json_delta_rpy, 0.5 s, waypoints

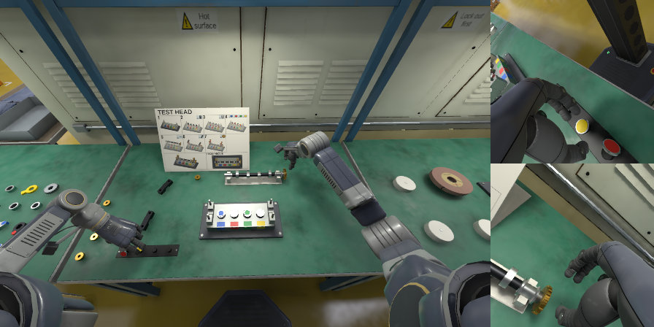R 624 -200 125, 0 0 -100, 100 2 0, 40, tips 15 19 124, 24 74 126, 6 74 125, -10 40 66, -21 39 60. L 312 386 50, 0 0 -100, 34 94 0, 36, tips 15 -21 124, 24 -72 126, 6 -72 125, -10 -40 66, -21 -39 59. Base. Camera 111 0 710, 66 -1 -75, -2 -100 0

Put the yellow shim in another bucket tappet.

{"right": {"position": {"x": 0.1, "y": 0.0, "z": -0.2}, "rotation": {"roll": 0.1, "pitch": 0.0, "yaw": 0.0}, "thumb": {"thumb_x": 0.0, "thumb_y": -0.8, "thumb_z": 0.5}, "index": {"index_x": 0.0, "index_y": -0.1, "index_z": 0.0}, "middle": {"middle_x": 0.0, "middle_y": 0.1, "middle_z": 0.0}, "ring": {"ring_x": -0.1, "ring_y": -0.1, "ring_z": -0.4}, "little": {"little_x": 0.2, "little_y": -0.1, "little_z": 0.1}}, "left": {"position": {"x": -1.3, "y": -8.1, "z": -25.2}, "grip": 0.32, "thumb": {"thumb_x": 0.0, "thumb_y": -4.0, "thumb_z": 0.0}, "index": {"index_x": 0.0, "index_y": 5.0, "index_z": 0.0}, "middle": {"middle_x": 1.0, "middle_y": 4.0, "middle_z": 0.0}, "ring": {"ring_x": 0.0, "ring_y": 0.0, "ring_z": 0.2}, "little": {"little_x": 0.3, "little_y": 0.0, "little_z": 0.0}}}
